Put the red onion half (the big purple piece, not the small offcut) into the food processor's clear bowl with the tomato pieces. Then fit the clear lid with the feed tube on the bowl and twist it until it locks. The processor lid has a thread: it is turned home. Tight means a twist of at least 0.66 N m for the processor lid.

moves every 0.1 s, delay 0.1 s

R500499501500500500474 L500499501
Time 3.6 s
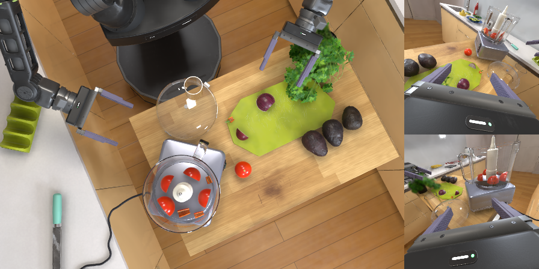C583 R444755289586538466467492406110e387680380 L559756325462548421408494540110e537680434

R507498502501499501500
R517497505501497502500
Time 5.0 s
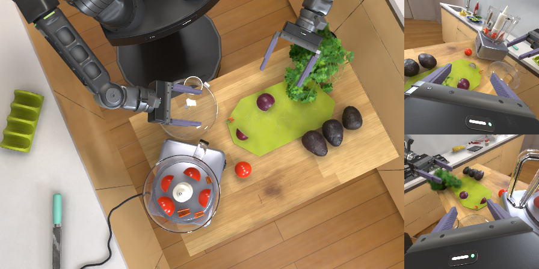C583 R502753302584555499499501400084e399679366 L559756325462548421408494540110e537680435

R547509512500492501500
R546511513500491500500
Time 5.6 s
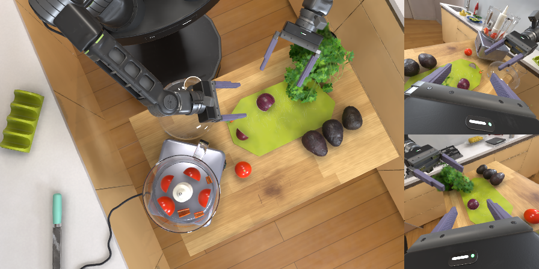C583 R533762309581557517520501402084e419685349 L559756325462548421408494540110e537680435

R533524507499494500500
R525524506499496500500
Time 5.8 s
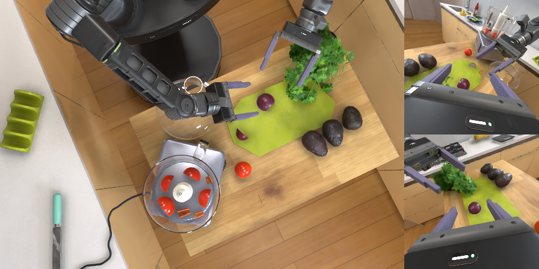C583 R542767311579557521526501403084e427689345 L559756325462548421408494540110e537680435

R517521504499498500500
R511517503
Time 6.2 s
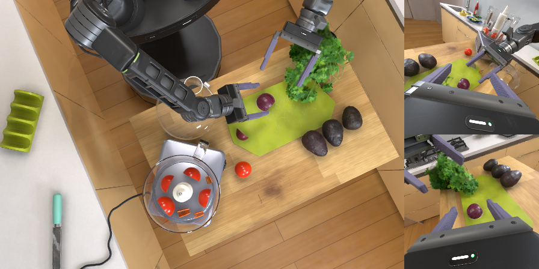C583 R550776313578558523528500404084e435695340 L559756325462548421408493540110e537680435

R499500500
hold
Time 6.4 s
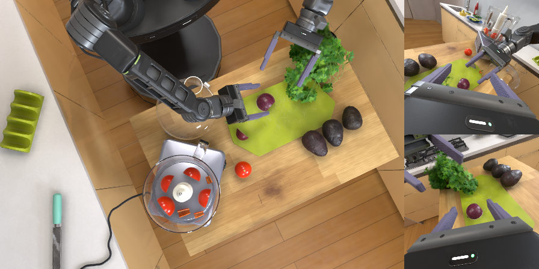C583 R550777313579557523528500404084e436696339 L559756325462548421408493540110e537680435

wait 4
R498499501
hold
R498498501
hold
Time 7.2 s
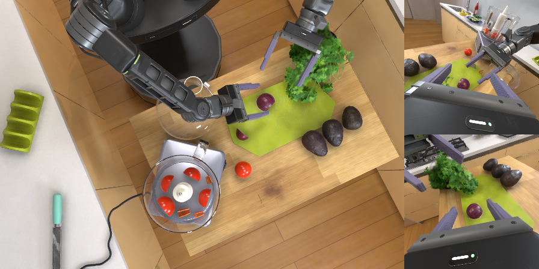C583 R550777313579557523528500404084e435696339 L559756325462548421408493540110e537680435

hold
R503508502
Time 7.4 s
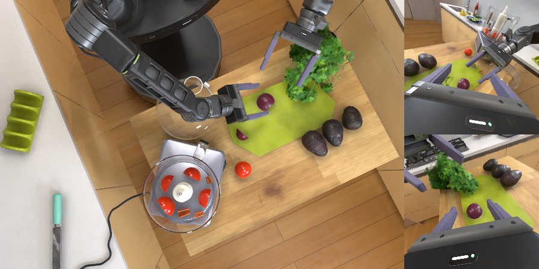C583 R549776313579557523528500404084e435696339 L559756325462548421408493540110e537680435

R508517504
R511523505
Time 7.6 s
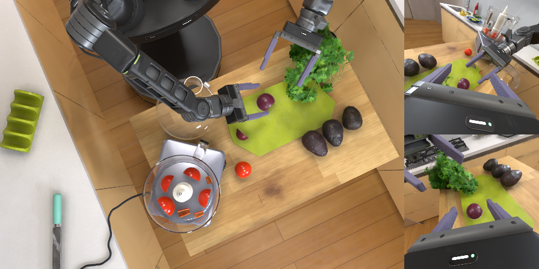C583 R550778313579557523528500404084e436697339 L559756325462548421408493540110e537680435

R512524504
R512522504
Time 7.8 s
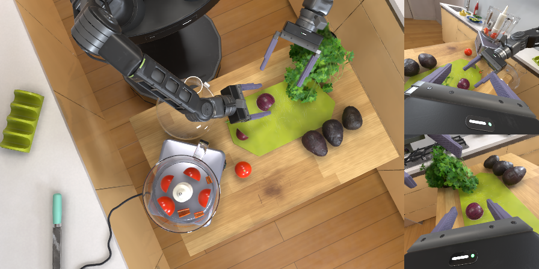C583 R553783314578557524529500404084e438700337 L559756325462548421408493540110e537680435

R512518505
R509513504
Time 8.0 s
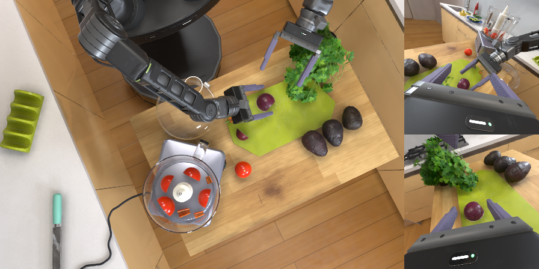C583 R556788315578557524529501404084e441703335 L559756325462548421408493540110e537680435

R507509503
R503504502
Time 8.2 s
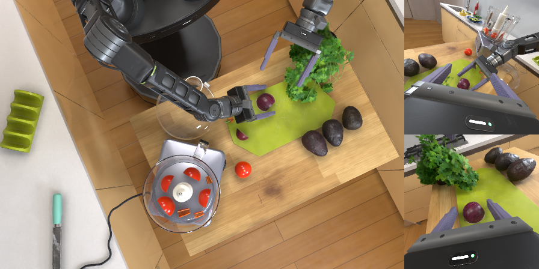C583 R558792316579557524528500404084e443705334 L560756325462548421408493540110e537680435

hold
R499499501
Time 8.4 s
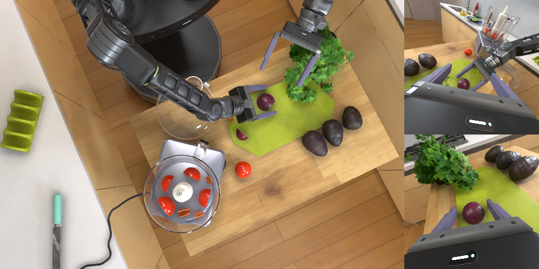C583 R559793316579557524528500404084e444706334 L560756325462548421408493540110e537680435

hold
R499499501500500500460
R499499500500500500460
R499499500500500500460
